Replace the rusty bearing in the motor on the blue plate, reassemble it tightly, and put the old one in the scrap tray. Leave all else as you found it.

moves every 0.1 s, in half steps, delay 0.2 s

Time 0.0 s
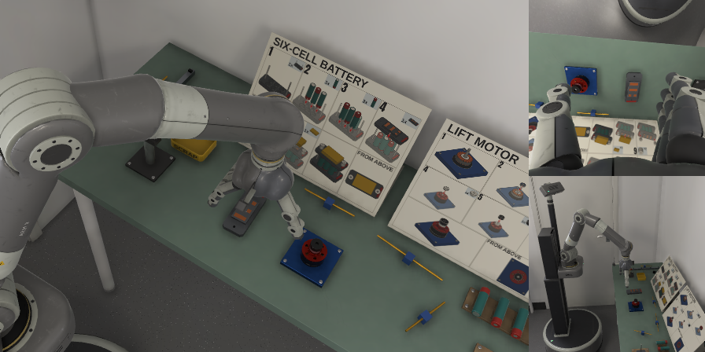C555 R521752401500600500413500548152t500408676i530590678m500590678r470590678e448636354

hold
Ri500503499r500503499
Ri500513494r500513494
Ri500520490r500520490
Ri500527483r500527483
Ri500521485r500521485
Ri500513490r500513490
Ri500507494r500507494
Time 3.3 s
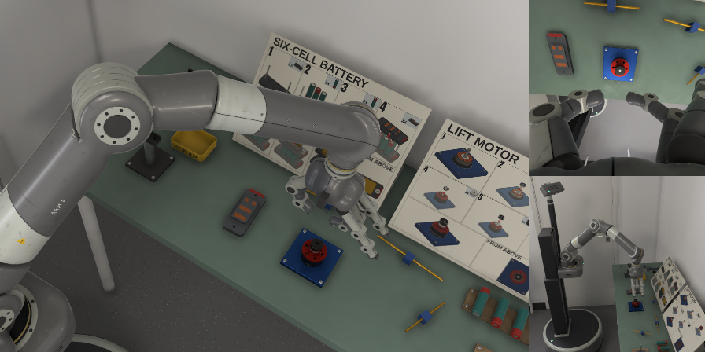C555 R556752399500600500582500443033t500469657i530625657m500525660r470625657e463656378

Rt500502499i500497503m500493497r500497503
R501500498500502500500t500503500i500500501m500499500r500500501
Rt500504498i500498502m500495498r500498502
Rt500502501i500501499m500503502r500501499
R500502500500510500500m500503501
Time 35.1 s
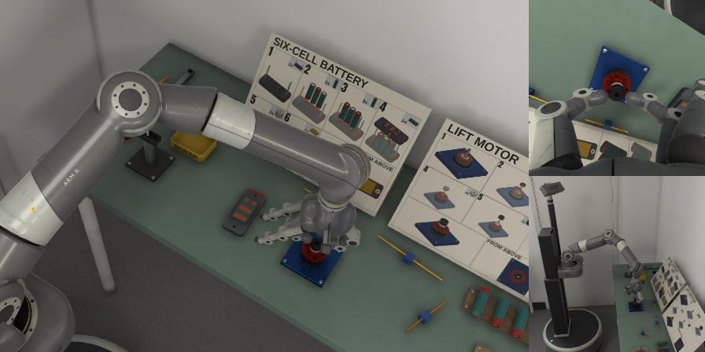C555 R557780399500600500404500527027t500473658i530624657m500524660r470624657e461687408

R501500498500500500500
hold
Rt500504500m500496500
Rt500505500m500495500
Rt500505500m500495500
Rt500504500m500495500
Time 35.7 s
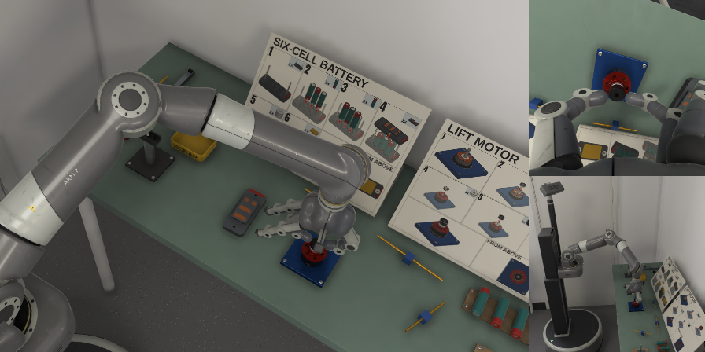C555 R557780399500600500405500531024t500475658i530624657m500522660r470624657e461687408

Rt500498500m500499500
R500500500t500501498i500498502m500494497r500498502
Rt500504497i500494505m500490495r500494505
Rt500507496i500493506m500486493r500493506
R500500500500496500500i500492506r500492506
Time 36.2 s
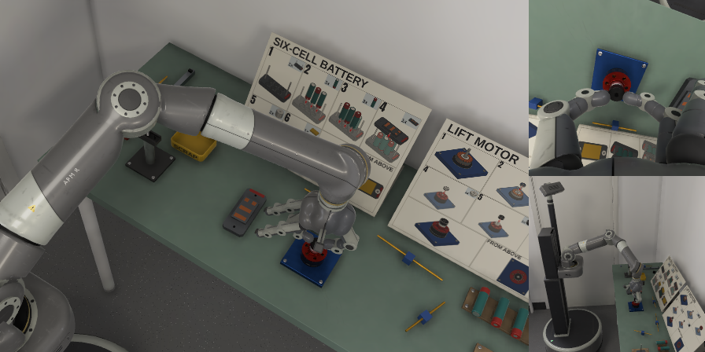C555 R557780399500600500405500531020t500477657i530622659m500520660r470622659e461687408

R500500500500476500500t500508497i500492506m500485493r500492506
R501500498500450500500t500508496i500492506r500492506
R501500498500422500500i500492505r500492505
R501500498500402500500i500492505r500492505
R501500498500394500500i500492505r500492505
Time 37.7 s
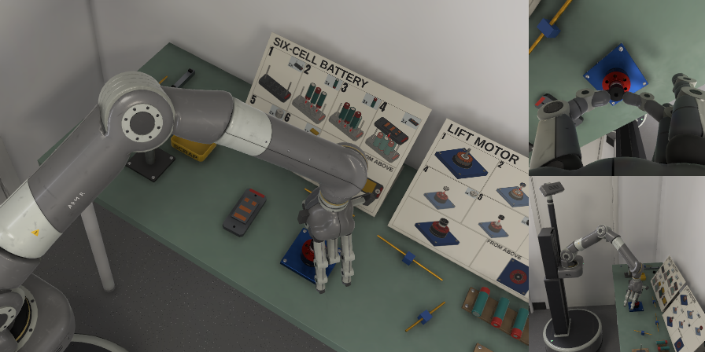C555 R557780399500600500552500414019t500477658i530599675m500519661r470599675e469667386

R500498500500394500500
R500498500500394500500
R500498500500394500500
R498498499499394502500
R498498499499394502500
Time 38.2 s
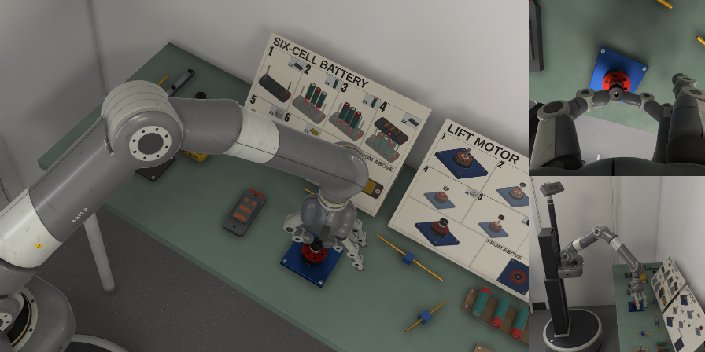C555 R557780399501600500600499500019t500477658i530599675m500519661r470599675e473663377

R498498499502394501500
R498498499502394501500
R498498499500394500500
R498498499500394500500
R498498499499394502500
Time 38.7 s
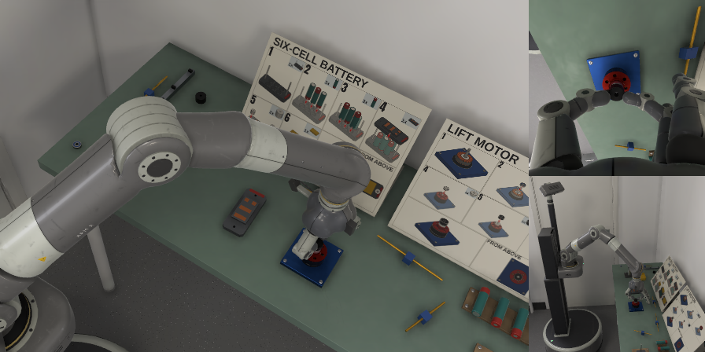C555 R557779399501600500551500586019t500477658i530599675m500519661r470599675e476662368

R498498499499394502500
R499498497500394500500
R499498497500394500500
R501498498500394500500
R501500498500394500500
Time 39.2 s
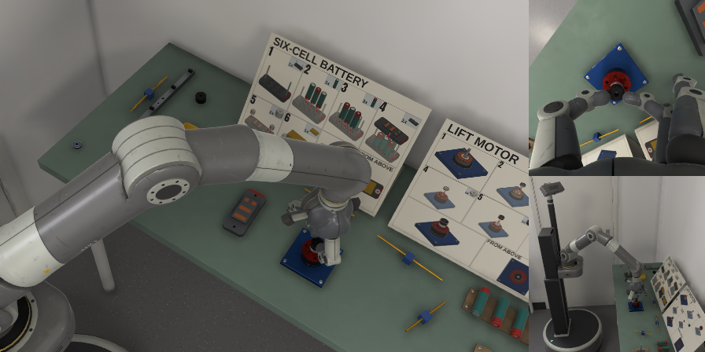C555 R557779399500600500452500588019t500477658i530599675m500519661r470599675e480662359

R501500498500394500500
R501500498500396500500
R501500498500414500500
R501500498500438500500
R500500500500466500500
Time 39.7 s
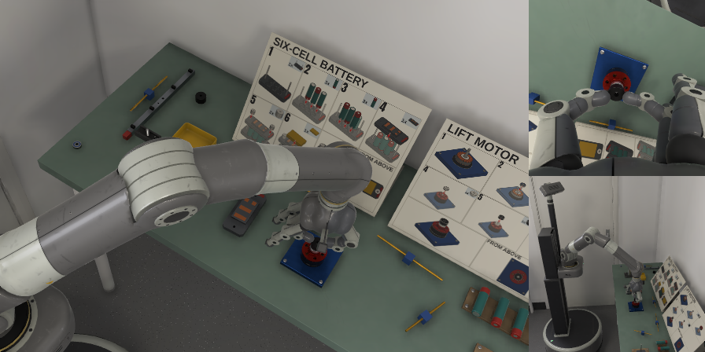C555 R557779399500600500400500505019t500477658i530599675m500520661r470599675e483663352

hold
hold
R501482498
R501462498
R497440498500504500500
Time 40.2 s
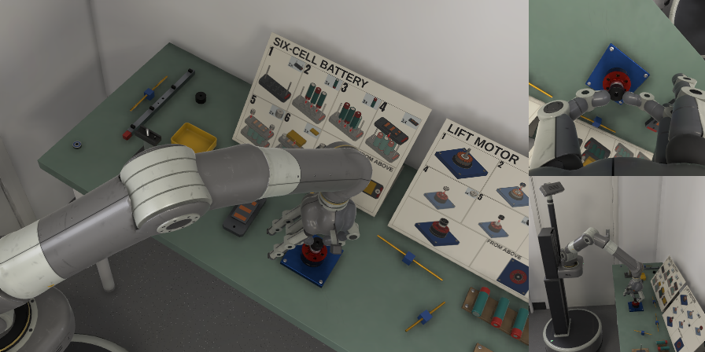C555 R557778399500600500400500495019t500477658i530599675m500519661r470599675e483663351

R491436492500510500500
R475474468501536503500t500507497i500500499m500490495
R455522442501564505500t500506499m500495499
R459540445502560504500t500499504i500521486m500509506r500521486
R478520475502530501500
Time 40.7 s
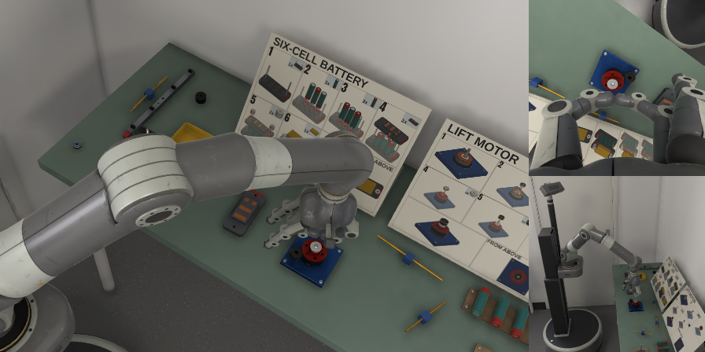C555 R551770392499600501403499522000t500485654i530599675m500505654r470599675e476655348

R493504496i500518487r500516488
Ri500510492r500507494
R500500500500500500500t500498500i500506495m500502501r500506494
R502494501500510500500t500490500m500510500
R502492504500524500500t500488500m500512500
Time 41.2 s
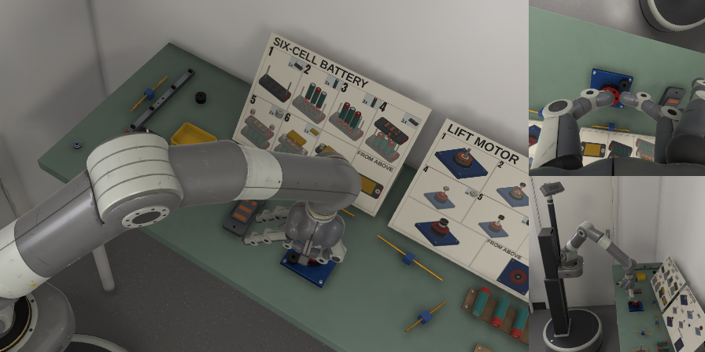C555 R549773389499600502406498535008t500483658i530624658m500514660r470622660e475653346

R506494509500546500500
R510498511499566502500
R511500513499582502500
R510502515497592501500
R511500516497596501500
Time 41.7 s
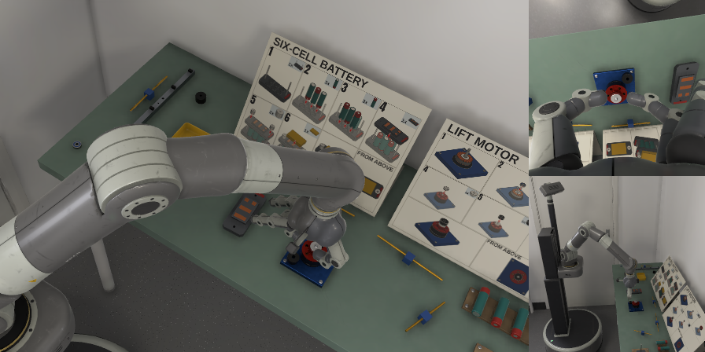C555 R550771391499600502436498577031t500472657i530624657m500526660r470624657e474653351

R511500516499596502500
R512500514500596500500
R511502513498596499500
R512502514498596499500
R512502514500596500500
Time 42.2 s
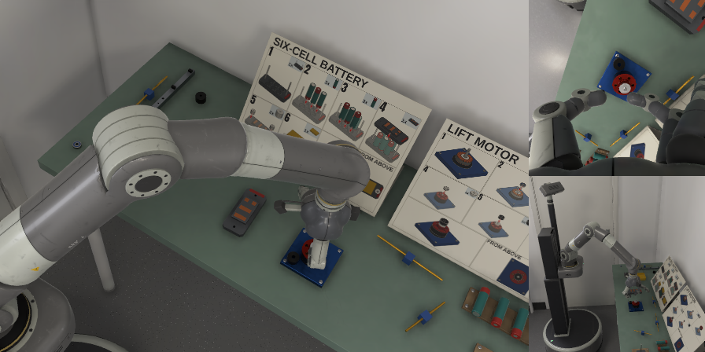C555 R554772396500600501533499595032t500471658i530624657m500526660r470624657e474656361

R512502514500594500500
R511506513500592500500
R509528512500570500500
R505554508500538500500
R502558501500516500500
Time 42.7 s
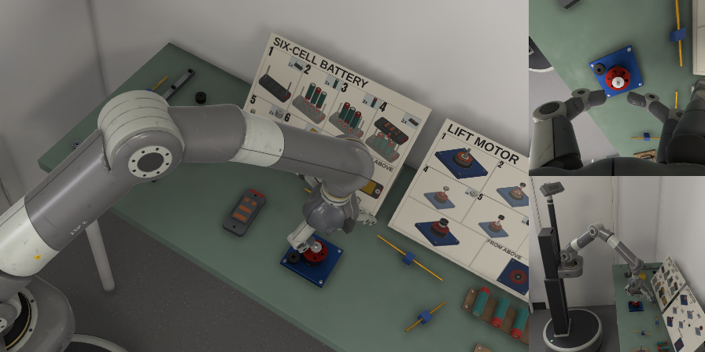C555 R557775399500600500589500546032t500471658i530624657m500526660r470624657e474661371

R500542500
R500520500
hold
hold
hold
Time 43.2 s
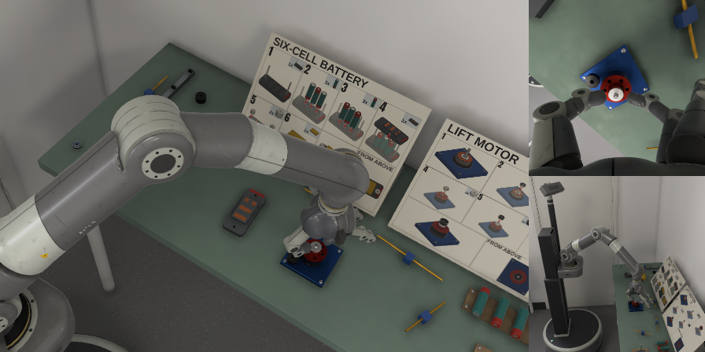C555 R557784399500600500592500540032t500471658i530624657m500526660r470624657e477665373

Rt500507500m500494500
Rt500513500m500488500
Rm500488500
Rt500500499i500499501m500499499r500499501
Rt500501497i500495504m500497496r500498503
Rt500504496i500493506m500493494r500495505
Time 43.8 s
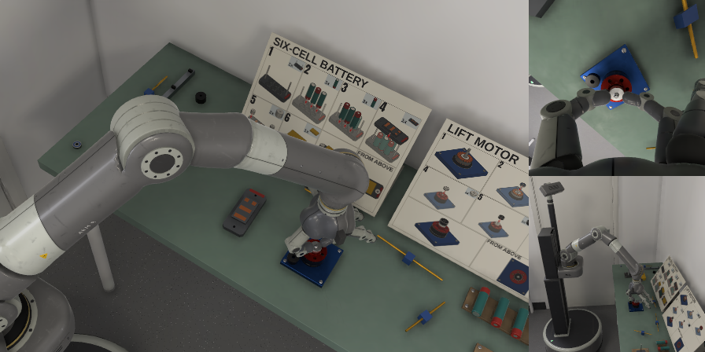C555 R557784399500600501592500540018t500478659i530624657m500519661r470624657e476665373

R500498500t500505496i500492506m500492495r500493506
R500488500t500508496i500492506m500490496r500492506
R500476500i500492506r500492506
R500458500i500492505r500492506
R502444497i500492505r500492505
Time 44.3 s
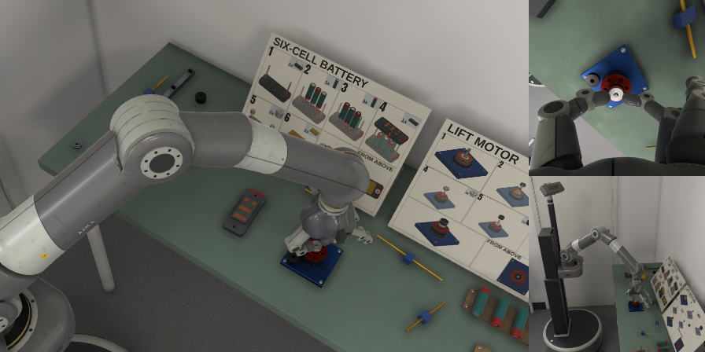C555 R557782399500600500592500540018t500478658i530613666m500519659r470615665e476664372

R510434480i500492505m500489495r500492505
R519446460499500497500i500492505r500492505
R531490437i500492505r500492505
R541534422501500498500i500494503r500492504
R546552413502500497500
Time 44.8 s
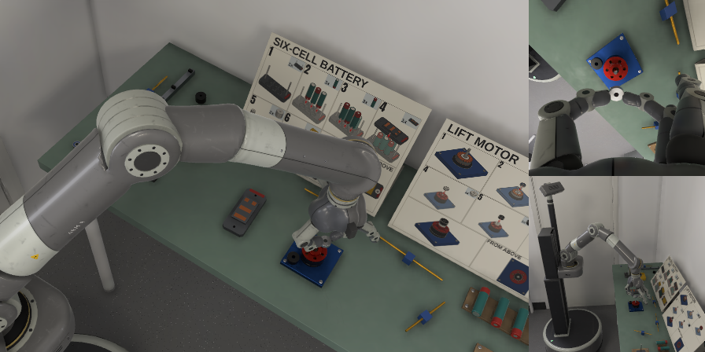C555 R562771389502600500592498540017t500478658i530600674m500519660r470602673e474659367

R543552414502500497500
R538552422502500497500i500498501r500497501
R533558434502500497500
R521560461
R508556486
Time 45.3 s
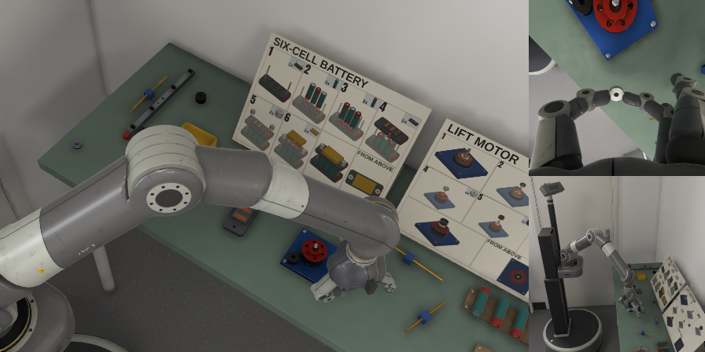C555 R572785369503600502591496540017t500478658i530596676m500519660r470596676e484667358

R501544498
R500528500
R500510500
hold
hold
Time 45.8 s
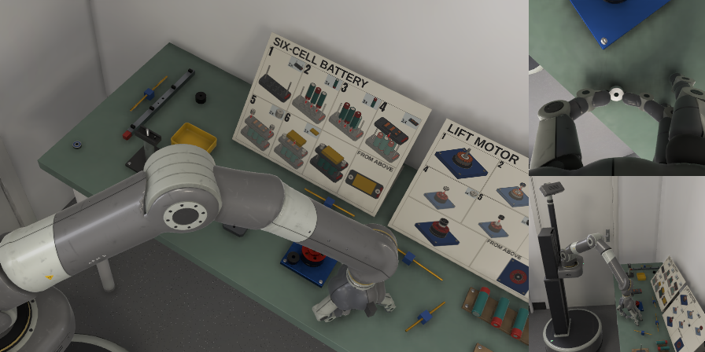C555 R574795367504600502592495540017t500478658i530595676m500519660r470595676e488672357

hold
Rt500505498i500499500m500493497
Rt500501499i500499500m500498499
Rt500499500i500501500m500501500
Rt500497500i500501500m500503500
Rt500496500m500504500
Rt500492500i500510494m500509500r500511494
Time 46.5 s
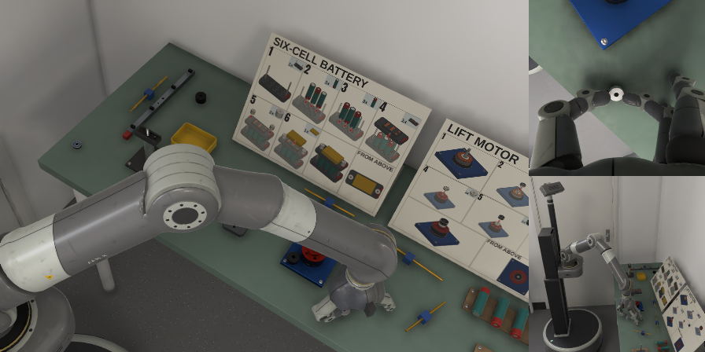C555 R573795367504600502591495540019t500477658i530596676m500520660r470595676e488672357

Ri500517490r500517491
Ri500517490r500517490
Ri500516489r500515490
Ri500513490r500513490
R500494500r500510492
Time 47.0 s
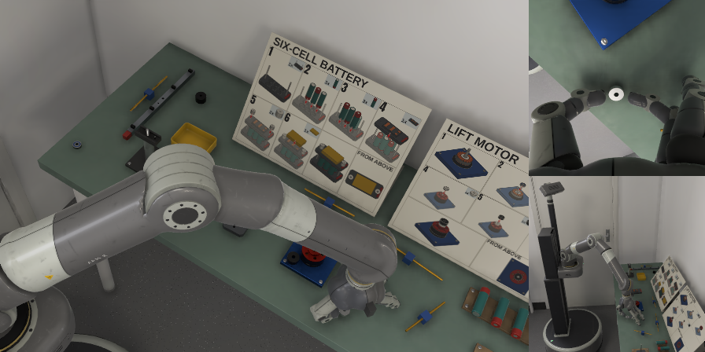C555 R573795367504600502591495540035t500470657i530615665m500528660r470614665e488672357

R500478500i500505495r500506495
R497458505500506500500
R488442521500526500500
R479436539501548503500
R469440559501572505500i500501500
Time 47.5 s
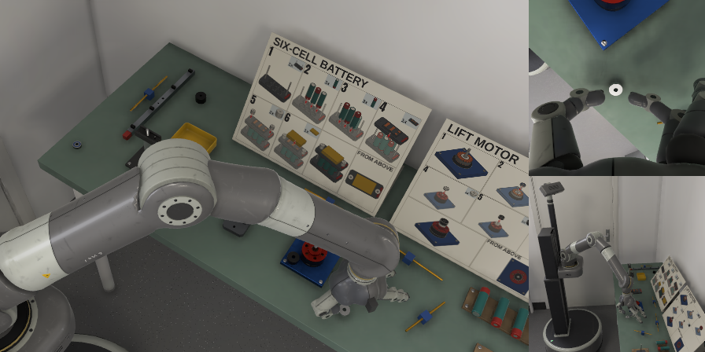C555 R572787369505600502595495532036t500469658i530624657m500528660r470624657e484667359

R463446569501588505500
R461450577500594504500
R461450577500594504500
R462452575500594504500
R466470568500586504500
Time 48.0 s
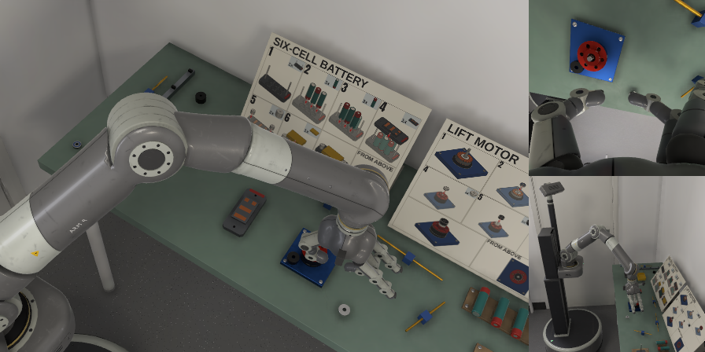C555 R563771388502600501588498453036t500469658i530625657m500528660r470624657e472661374

R475524548501558503500
R486572527501532503500
R495584509
R499570502500502500500
R499548497
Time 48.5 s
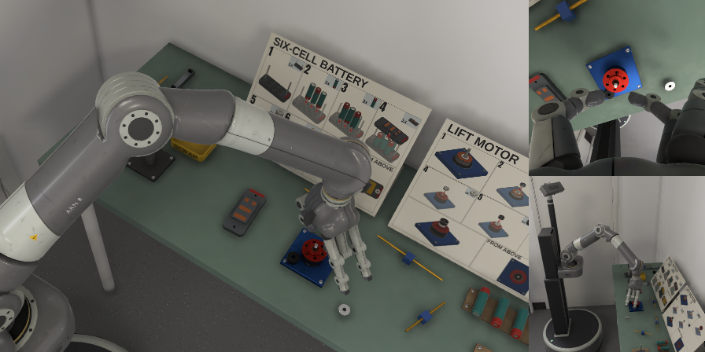C555 R557779399500600500555500417036t500469658i530625657m500528660r470624657e470666384

R501530498
R500514500
hold
hold
R500500500
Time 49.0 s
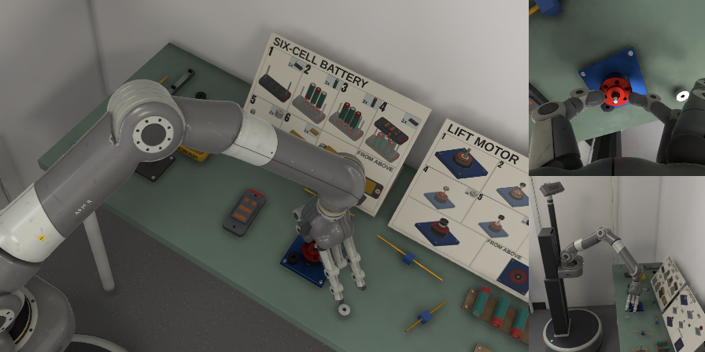C555 R557787399500600500556500417036t500469658i530625657m500528660r470624657e472670386

Rt500506500m500494500
Rt500512500m500488500
hold
Rt500501499m500498499r500500501
Rt500502497i500497503m500494496r500495505
Rt500506495i500493506m500488492r500493506
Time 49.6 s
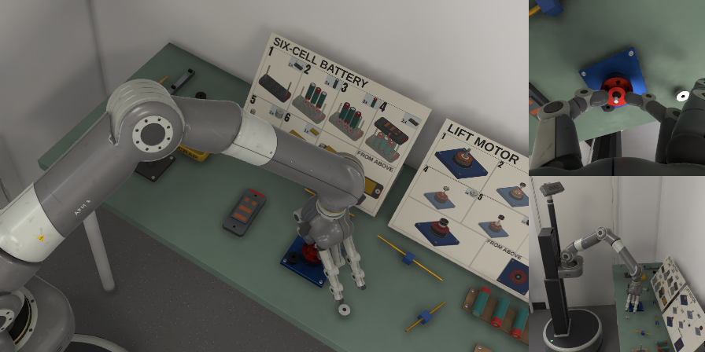C555 R557787399500600500556500417023t500476659i530625657m500522661r470624657e472670386

R500496500i500491508m500487493r500490508
R500486500t500510495i500492506m500485493r500492506
R500472500i500492506r500495504
R498452499t500511495i500494504r500498501
R506436494i500498501r500499500
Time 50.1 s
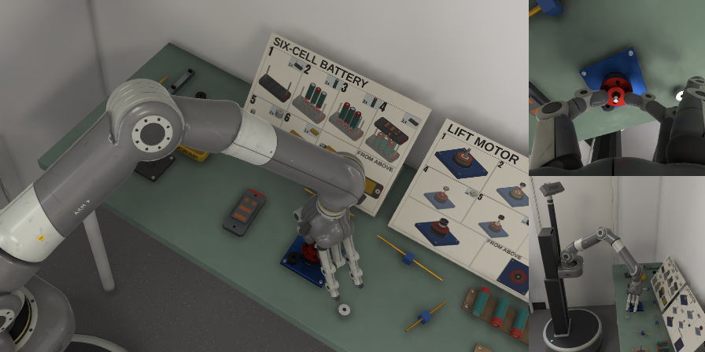C555 R557785399500600500556500417023t500475658i530613667m500521659r470610669e471668385

R528430484
R554444472i500503498r500495503
R579478459r500493504
R590518452
R581552455
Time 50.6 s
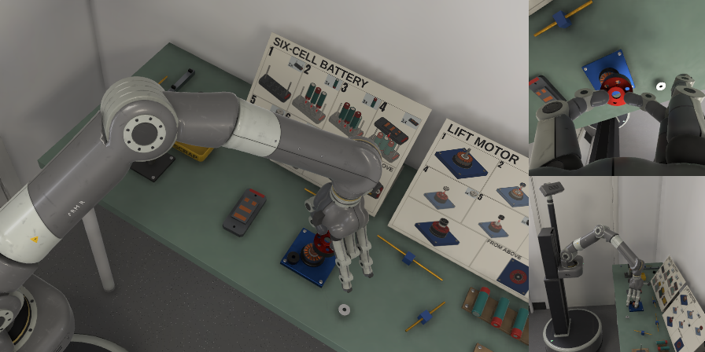C555 R565769394500600500556500417023t500475658i530604673m500521660r470606671e475669380

R559570468i500503498r500496502
R530576485
R508570498
R499552502r500497501
R497532501
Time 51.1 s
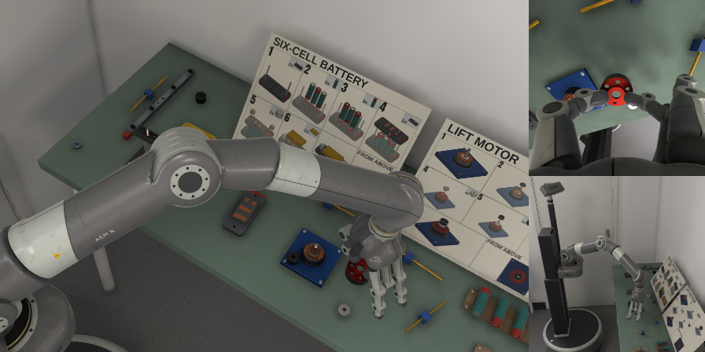C555 R581787386499600500556500417023t500475658i530605672m500521660r470599675e489686375

hold
Rr500498501
R500500500
hold
hold
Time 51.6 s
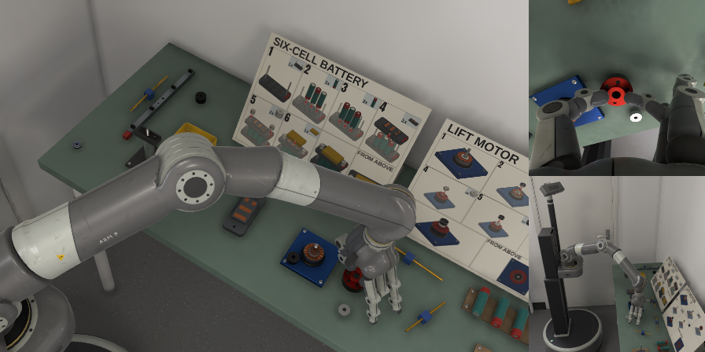C555 R581791386500600500556500417023t500475658i530605672m500521660r470595676e489688376

Rt500509495m500486494
Rt500504498i500501499m500494498
Rt500499500i500501500m500501500
Rt500498500i500501500m500502500
Rt500496500m500503500
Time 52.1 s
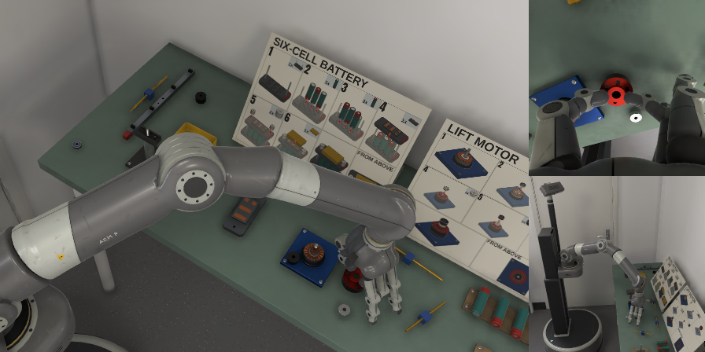C555 R581791386500600500556500417023t500475658i530604673m500521660r470595677e489688376

Rt500495500i500505497m500505500r500507496
Rt500497500i500512492r500517491
Ri500510493r500520489
Ri500514489r500518488
R500486500i500509492r500511491
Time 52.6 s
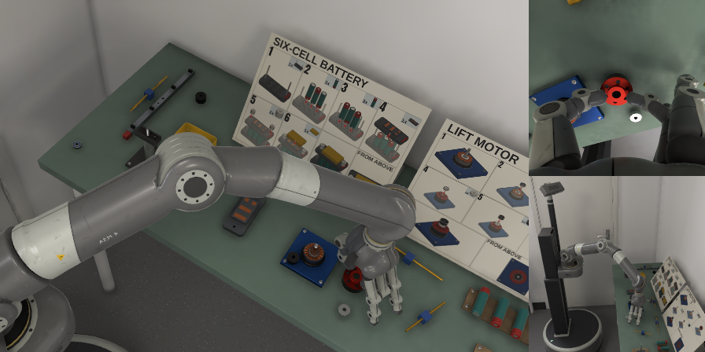C555 R581791386500600500556500417032t500471658i530611668m500526660r470606671e489687376

R500466500i500509493r500509492
R487446506500510500500i500505496
R469432516500522500500i500508493r500504497
R447430529500536500500i500504496
R428432538500552500500
